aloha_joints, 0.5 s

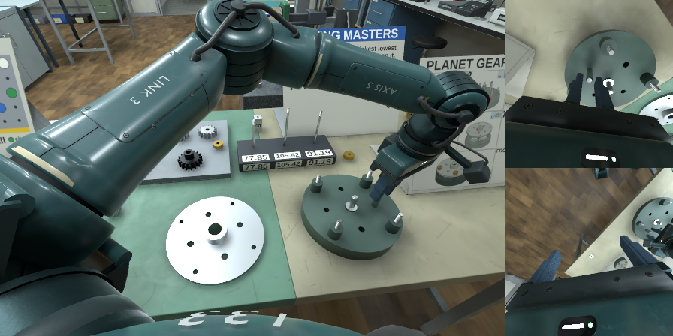R joints -16 134 39 99 -45 96 -147, 382 -291 334, 0 0 -100, 0 100 0, 110. L joints 103 2 -110 70 -75 80 -56, 507 -20 77, 4 9 -100, -86 51 1, 22. Torso joints 369. Base. Head 30 43. Camera 101 42 442, 63 37 -69, 51 -86 0
[1.798, 0.027, -1.917, 1.230, -1.313, 1.397, -0.970, 0.20, -0.276, 2.342, 0.675, 1.734, -0.793, 1.678, -2.560, 1.00, 0.369, 0.000, 0.000, 0.000, 0.532, 0.756]

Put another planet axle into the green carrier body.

[1.942, 0.357, -1.941, 1.622, -1.303, 1.396, -0.928, 0.20, -0.276, 2.343, 0.675, 1.734, -0.793, 1.678, -2.560, 1.00, 0.369, 0.000, 0.000, 0.000, 0.531, 0.755]
